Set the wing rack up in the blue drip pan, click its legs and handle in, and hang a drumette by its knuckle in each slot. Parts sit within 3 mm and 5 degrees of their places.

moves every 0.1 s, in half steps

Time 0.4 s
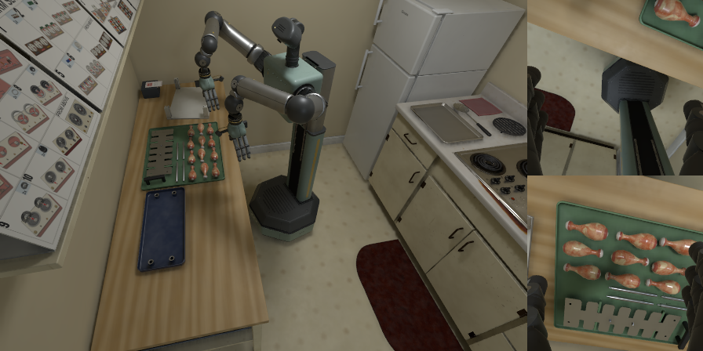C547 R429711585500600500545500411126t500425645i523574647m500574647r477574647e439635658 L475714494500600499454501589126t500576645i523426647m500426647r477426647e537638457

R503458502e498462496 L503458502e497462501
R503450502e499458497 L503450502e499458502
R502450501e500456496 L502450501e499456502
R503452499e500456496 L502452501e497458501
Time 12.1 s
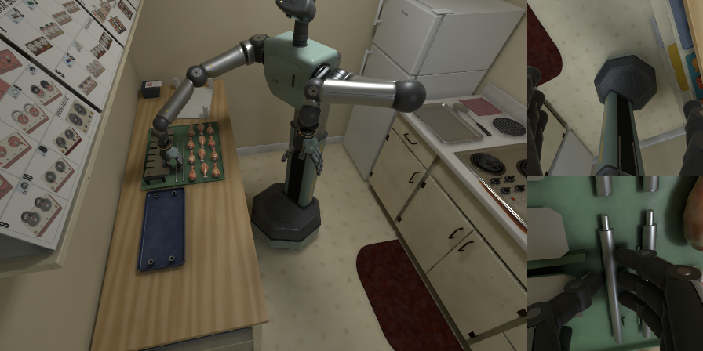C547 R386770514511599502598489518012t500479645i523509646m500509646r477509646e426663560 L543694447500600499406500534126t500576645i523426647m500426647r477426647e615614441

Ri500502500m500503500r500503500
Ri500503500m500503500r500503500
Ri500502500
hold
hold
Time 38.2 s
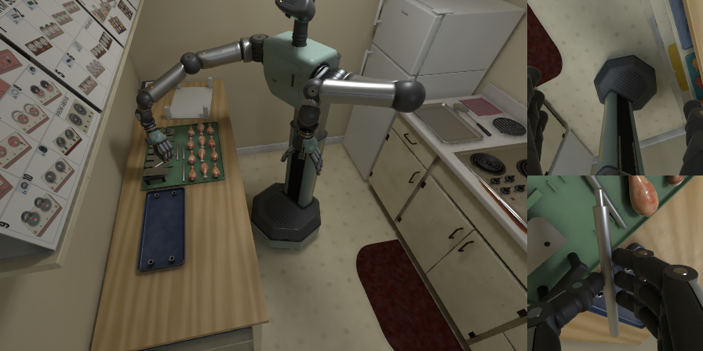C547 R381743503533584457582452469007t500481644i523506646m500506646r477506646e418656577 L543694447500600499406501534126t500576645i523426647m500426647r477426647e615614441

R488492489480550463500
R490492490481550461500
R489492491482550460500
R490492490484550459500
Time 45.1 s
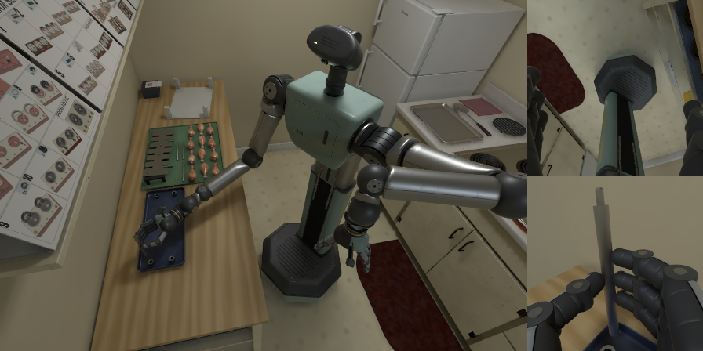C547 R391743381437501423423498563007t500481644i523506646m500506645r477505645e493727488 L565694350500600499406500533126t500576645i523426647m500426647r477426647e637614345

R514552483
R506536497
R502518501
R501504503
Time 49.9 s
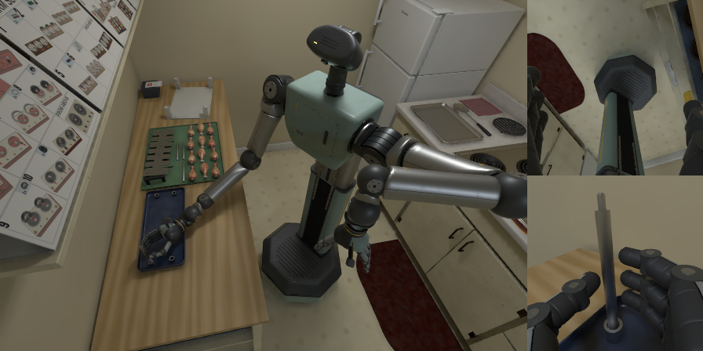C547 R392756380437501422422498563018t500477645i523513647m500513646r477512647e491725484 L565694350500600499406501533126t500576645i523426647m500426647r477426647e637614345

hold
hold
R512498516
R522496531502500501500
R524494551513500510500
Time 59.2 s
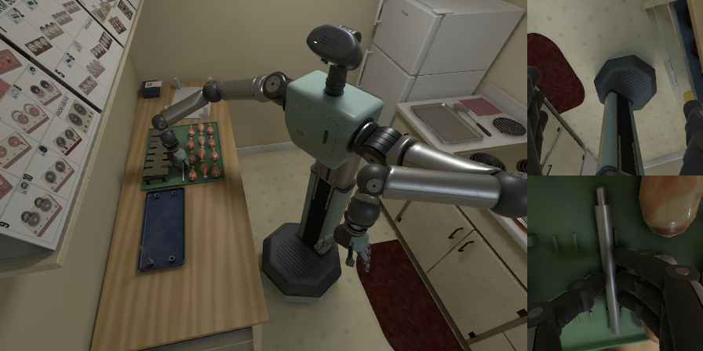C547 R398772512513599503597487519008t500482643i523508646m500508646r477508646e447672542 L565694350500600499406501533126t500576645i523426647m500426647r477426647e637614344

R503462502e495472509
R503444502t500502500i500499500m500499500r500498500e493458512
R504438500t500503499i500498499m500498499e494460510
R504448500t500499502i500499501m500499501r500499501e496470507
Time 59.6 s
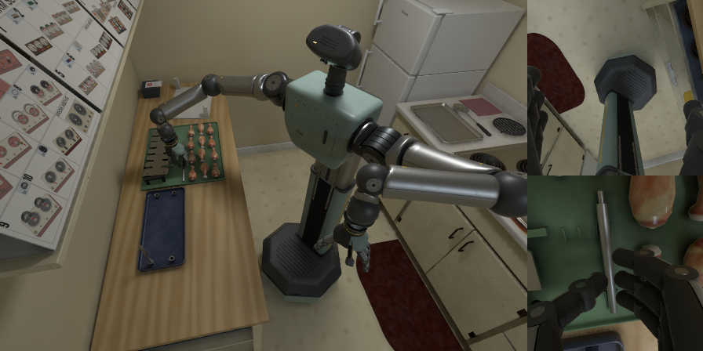C547 R398761512513599503597487519004t500484643i523507646m500506646r477506646e446664545 L565693350500600499406501533126t500576645i523426647m500426647r477426647e637614345

R504468500t500501502i500497501m500498501r500498501e496482502
R502484501t500501502i500498501m500498501
Rt500504500
Rt500505500
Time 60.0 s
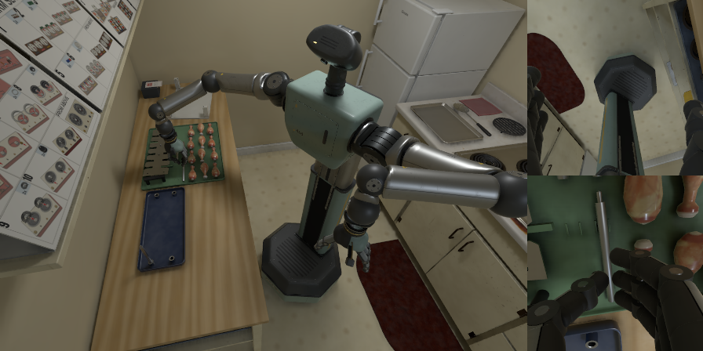C547 R398757512513599503597487519002t500485645i523504647m500505647r477505647e446662546 L565694350500600499406501533126t500576645i523426647m500426647r477426647e637614344

Rt500505500
Rt500495500i500503500m500503500r500503500
Rt500495499
Rm500503500
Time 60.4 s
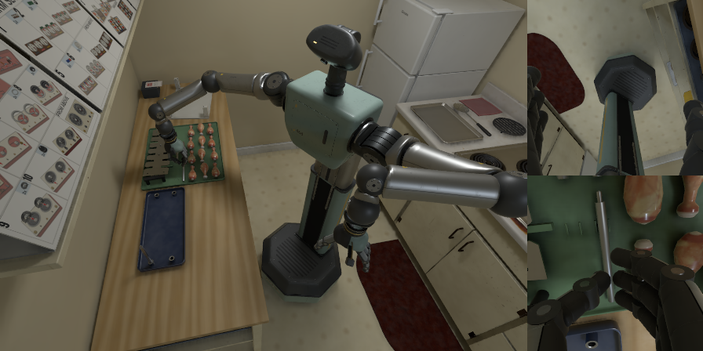C547 R398757512513599503597486519003t500485645i523506647m500506647r477506646e446662546 L565694350500600499406501533126t500576645i523426647m500426647r477426647e637614344

Rt500494500i500503500m500503500r500503500
Rt500493501i500503500m500503500r500503500
Rm500503500
Ri500503500m500503500r500503500
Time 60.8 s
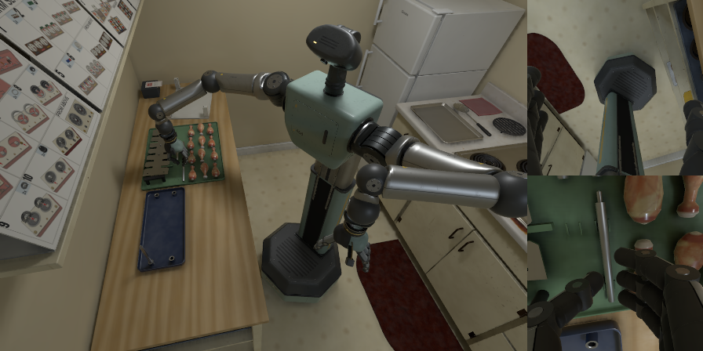C547 R398757512513599503597486519012t500479645i523509647m500509647r477509646e446662546 L565694350500600499406501533126t500576645i523426647m500426647r477426647e637614344

Rt500498500i500503500m500504500r500504500
Ri500503500
hold
hold
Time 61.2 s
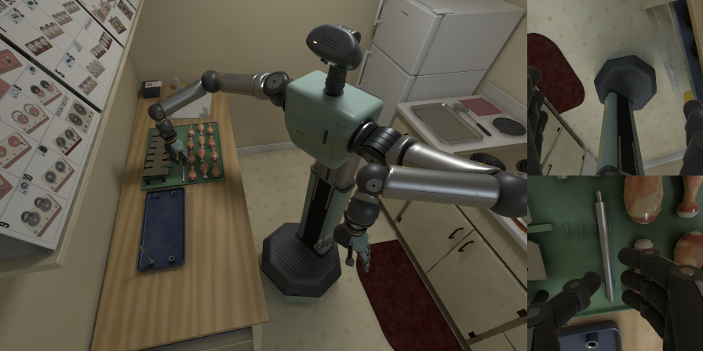C547 R398757512513599503597486519018t500477645i523513647m500513647r477513647e446662546 L565694350500600499406501533126t500576645i523426647m500426647r477426647e637614344

Ri500501500
hold
R503500499
R504508500499500502500
R504520500500500504500
R506540501498500508500
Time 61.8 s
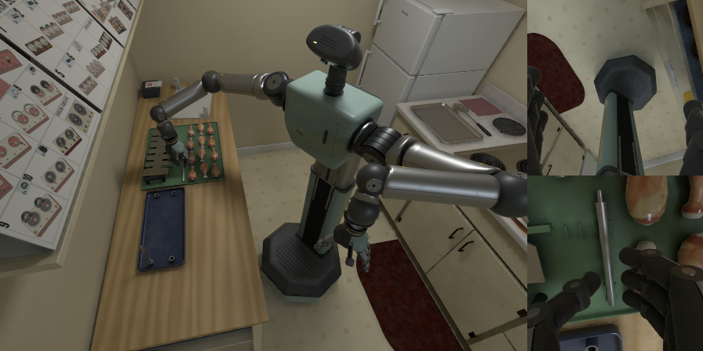C547 R398761512511599502598489519018t500477645i523513647m500513647r477513647e447662546 L565694350500600499406501533126t500576645i523426647m500426647r477426647e637614344

R506554501497500510500
R505550503498500508500
R503540499
R501526498
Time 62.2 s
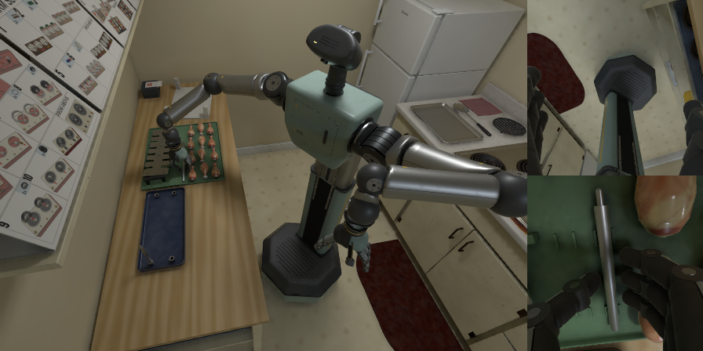C547 R398771512507600501598493519018t500477645i523513647m500513647r477513647e448665547 L565693350500600499406501533126t500576645i523426647m500426647r477426647e637614344

R501514498
R502504501
R503504502t500498501
Rt500497501
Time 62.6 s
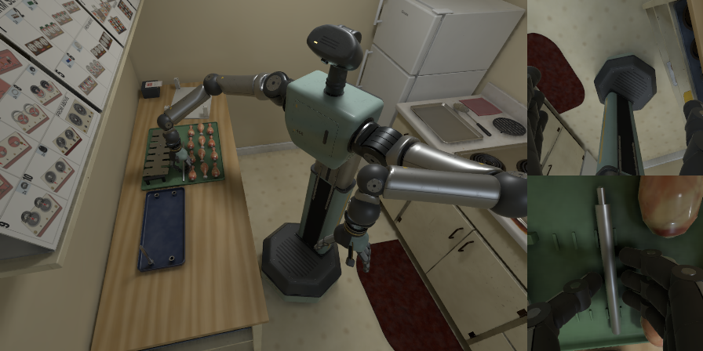C547 R398772512506600501598494519017t500478644i523513647m500513647r477513647e448666547 L565694350500600499406501533126t500576645i523426647m500426647r477426647e637614344

Rt500496502
Rt500495502i500490496m500491498r500491498
Rt500494503i500487495m500487495r500487495
Rt500493503i500488495m500488495r500488495
Ri500493496m500493495r500493495
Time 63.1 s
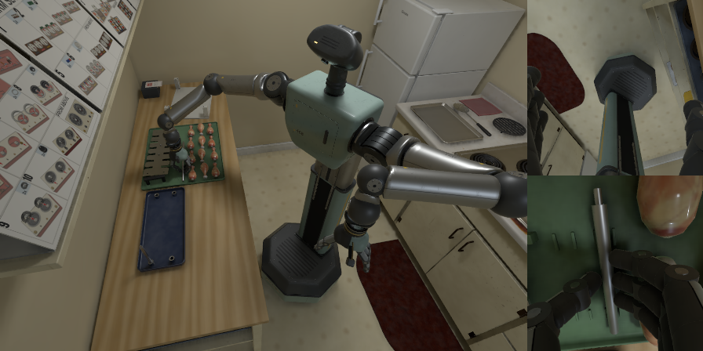C547 R398772512506600501598494519008t500477645i523503643m500503643r477503643e448666547 L565694350500600499406500533126t500576645i523426647m500426647r477426647e637614344

Rt500493502i500493496m500494496r500494496
Rt500494501i500493495m500493495r500494495
Rt500495500i500493495m500493495r500493495
Rt500497499m500493496
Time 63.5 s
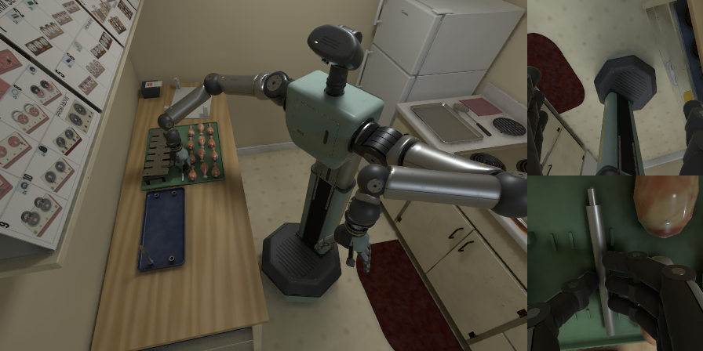C547 R399771512506600501598494519005t500476645i523498639m500498639r477498639e448666547 L565694350500600499406500533126t500576645i523426647m500426647r477426647e637614344

Rt500499498i500495497r500495498
Rt500502499i500497500m500496500r500497501
hold
Rt500504501i500502502m500502502r500502502
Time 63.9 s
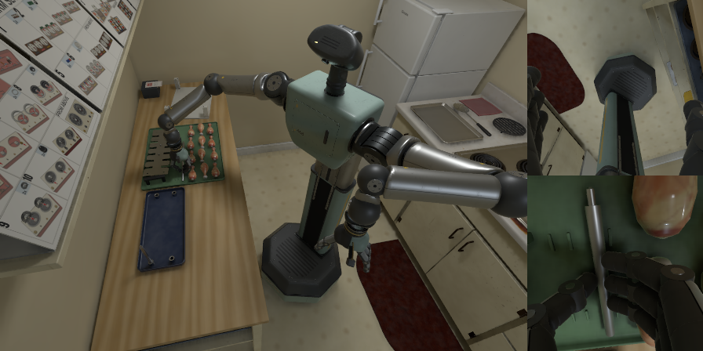C547 R399772512507600501598493519006t500474644i523498640m500498640r477498640e448666547 L565694350500600499406500533126t500576645i523426647m500426647r477426647e637614344

Rt500507501i500503501m500503501r500503501
Rt500509502m500503501r500504501
R497504501t500510501m500502500r500502499
R499506502i500498499m500499498r500499498
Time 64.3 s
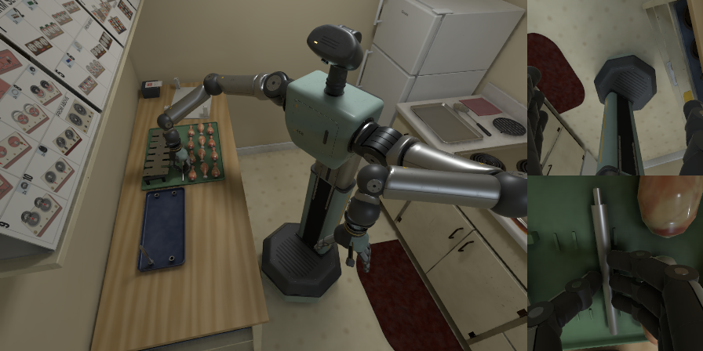C547 R398771512506600501598494519005t500480646i523503642m500503642r477503642e448666547 L565694350500600499406501533126t500576645i523426647m500426647r477426647e637614344

Rt500505499i500495498m500495497r500495497
hold
hold
Rt500494497i500490494m500490494r500490494
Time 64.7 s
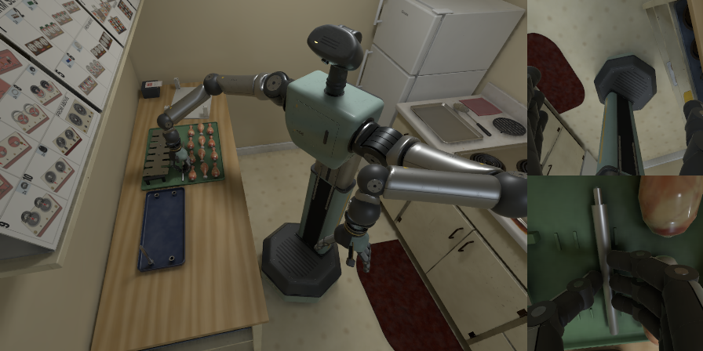C547 R398771512506600501598494519005t500480646i523502641m500502641r477502641e448666547 L565694350500600499406500533126t500576645i523426647m500426647r477426647e637614344

Rt500493496i500489493m500489493r500489493
Ri500489493m500489493r500489493
Rt500496497i500489493m500489493r500489493
Rt500500499i500489493m500490494
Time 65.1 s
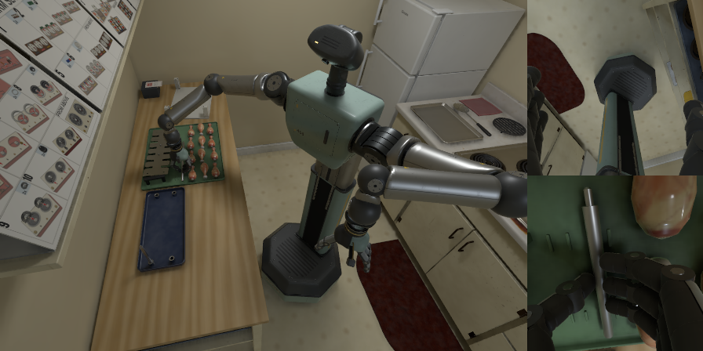C547 R399772512507600502598493519006t500472643i523496637m500496637r477496636e448666547 L565694350500600499406500533126t500576645i523426647m500426647r477426647e637614344

Rt500507501
Ri500503503m500504503r500504503
Ri500511507m500510507r500510507
Ri500509506m500509506r500508506
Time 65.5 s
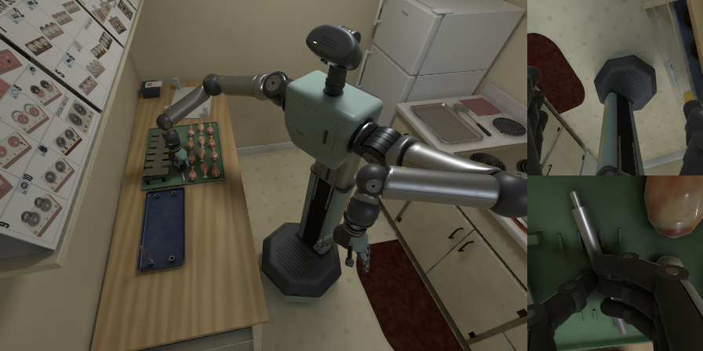C547 R397772512506600501598494519001t500475644i523493636m500493636r477494636e448666546 L564694350500600499406501533126t500576645i523426647m500426647r477426647e637614344

Ri500506503m500505503r500503502
Ri500507504m500506504r500504503
Rt500503500i500502501m500508506r500505504
Rt500499501i500512508m500516511r500516510
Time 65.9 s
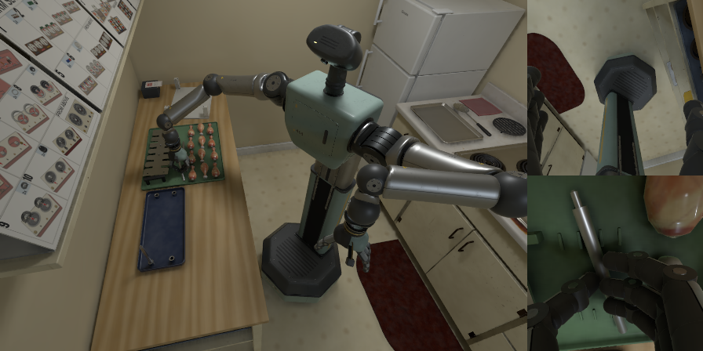C547 R397772512506600501598494519000t500477644i523499639m500494636r477495637e448666547 L565694350500600499406501533126t500576645i523426647m500426647r477426647e637614345

R503506502501500494500i500508507m500513510r500512510
R503508502503500490500m500512510r500511509
R507512504504500489500t500499500i500499502m500509508r500508507
R507514504503500490500i500497501m500508508r500507507
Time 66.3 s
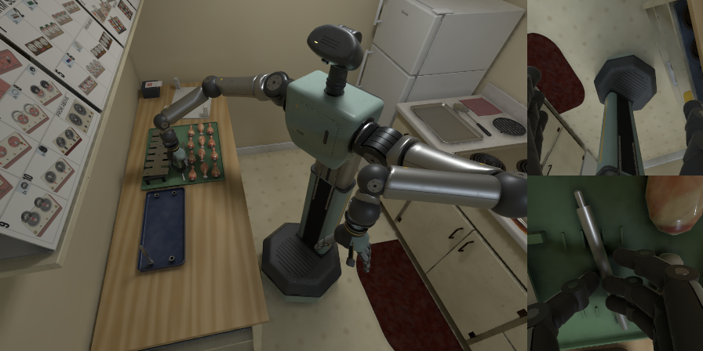C547 R396771511510600501598490518002t500476645i523507646m500495640r477496640e446667543 L565694350500600499406500533126t500576645i523426647m500426647r477426647e637614344

R507514504502498492500t500504499i500499500m500512507r500510506
R509516505t500508498i500498499m500510506r500509505
Rt500511497i500497498m500509505r500508504
R510516503r500507504
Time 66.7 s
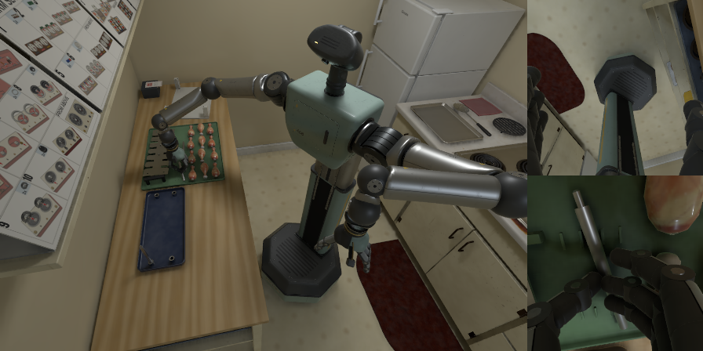C547 R396771511512599502597488519000t500480644i523504646m500495640r477495641e445668541 L565694350500600499406500533126t500576645i523426647m500426647r477426647e637614344

Rt500504499i500499499m500510506r500509505
hold
Rr500508505
hold
Rt500496501i500503500m500505503r500505503
hold
Rt500496501i500503501
